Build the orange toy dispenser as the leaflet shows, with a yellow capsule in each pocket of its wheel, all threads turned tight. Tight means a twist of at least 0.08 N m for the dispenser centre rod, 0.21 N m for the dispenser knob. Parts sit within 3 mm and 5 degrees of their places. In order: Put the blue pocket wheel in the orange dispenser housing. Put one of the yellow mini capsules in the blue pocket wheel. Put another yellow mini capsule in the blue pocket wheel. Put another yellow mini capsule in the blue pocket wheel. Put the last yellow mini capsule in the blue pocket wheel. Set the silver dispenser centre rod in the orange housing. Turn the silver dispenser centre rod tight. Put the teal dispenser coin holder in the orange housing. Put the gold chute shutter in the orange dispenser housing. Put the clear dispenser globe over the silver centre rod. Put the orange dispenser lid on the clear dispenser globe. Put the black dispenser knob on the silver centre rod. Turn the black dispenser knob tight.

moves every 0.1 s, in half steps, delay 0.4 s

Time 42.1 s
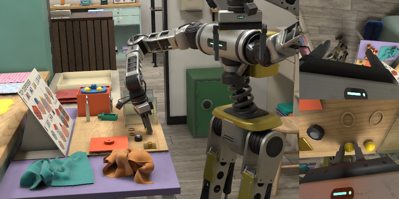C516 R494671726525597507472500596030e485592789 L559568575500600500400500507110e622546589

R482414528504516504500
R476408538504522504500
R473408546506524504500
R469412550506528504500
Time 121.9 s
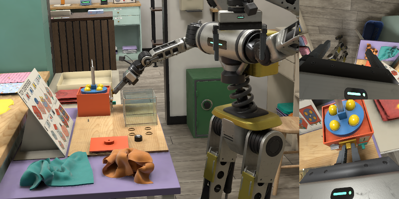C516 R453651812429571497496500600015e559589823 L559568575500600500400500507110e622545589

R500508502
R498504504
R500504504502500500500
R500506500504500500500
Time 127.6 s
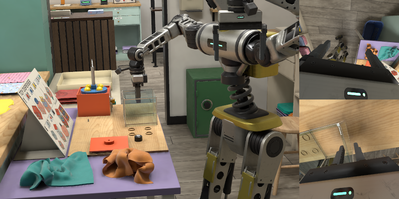C516 R482656785500600500489500599030e537574824 L559568575500600500400500507110e622545589

hold
R498480502500502500500
R494456504500508500500
R486430510500520500500e518508502
R476412518500534500500
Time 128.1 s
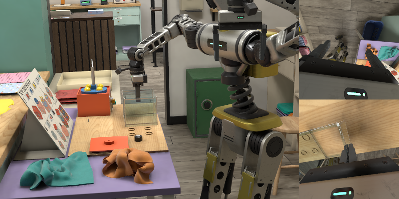C516 R482656785500600500489500599003e537574824 L559568575500600500400500507110e622545589

R468404524500542500500
R464404524500546500500
R464404524498548500500
R464404526498548500500e470506496
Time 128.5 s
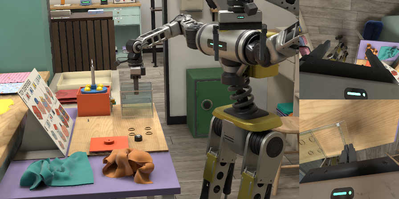C516 R480645787500600500500500600003e539575824 L559568575500600500400500507110e622545589

R464404526500546500500
R464404526500546500500e462488492
R464406526500546500500e458472488
R464408524500544502500e460474488
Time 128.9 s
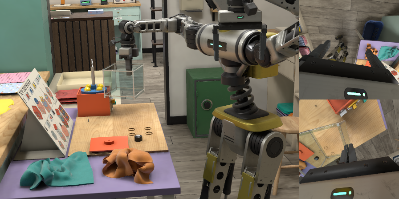C516 R472623792500600500535500594003e537575824 L559568575500600500400500507110e622545589

R472426520500536502500e464484488
R478442516500528502500e476482490
R482452514500526500500e484468490
R478456514500528500500e484460488
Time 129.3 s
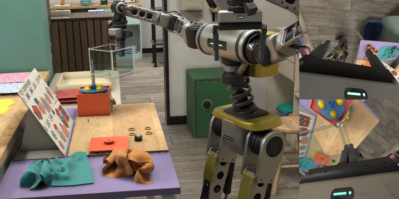C516 R464603798501600500565499576003e528572822 L559568575500600500400500507110e622545589

R468464520500540502500e478468486
R460484526500548504500e482478488
R464524524498544502500e498480494
R472560520500534502500e510474498
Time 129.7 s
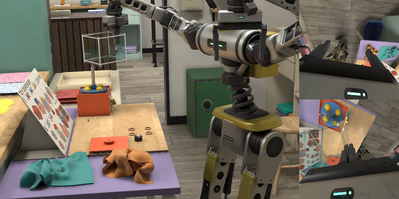C516 R459590802501600500581499559003e522567820 L559568575500600500400500507110e622545589

R478584518500528502500e516476500
R482594514500524502500e510492502
R482598512500524502500
R482594512500522502500
